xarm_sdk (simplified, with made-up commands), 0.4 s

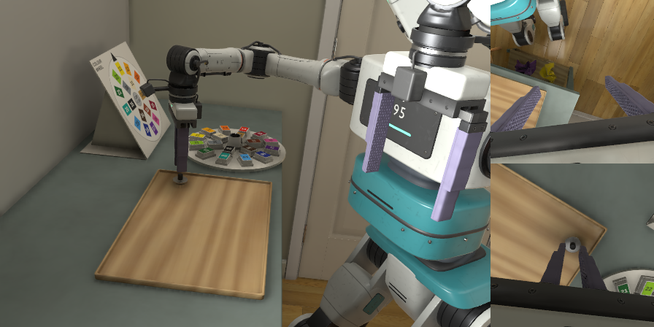R 445 -376 59, 0 0 -100, -13 -99 0, 27. L 319 222 285, 0 0 -100, 0 100 0, 128. Base. Camera 760 633 551, -40 -82 -41, -91 40 8
right.set_servo_cartesian([445.0, -375.9, 59.2, 180.0, 0.0, -7.4])
right.set_gripper_position(180)
left.set_servo_cartesian([319.4, 222.3, 285.2, -179.9, 0.0, -180.0])
left.set_gripper_position(850)
base.move(0.0, 0.0, 0.0)

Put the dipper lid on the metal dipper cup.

right.set_servo_cartesian([443.4, -376.9, 35.2, 180.0, 0.0, -7.4])
left.set_servo_cartesian([319.6, 222.2, 285.4, -179.9, 0.0, -180.0])
base.move(-0.1, 0.0, 0.0)
